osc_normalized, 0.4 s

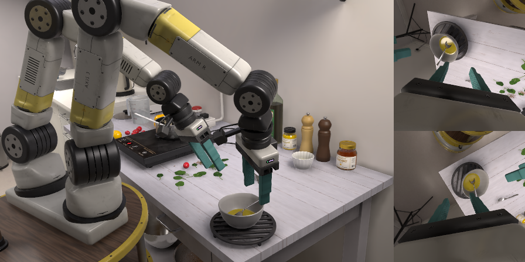R 252 -544 170, 24 13 -96, 51 83 24, 59. L 329 -368 167, 28 -36 -89, 39 89 -24, 60. Camera -419 -898 577, 75 58 -32, 60 -80 -6

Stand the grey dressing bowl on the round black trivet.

done
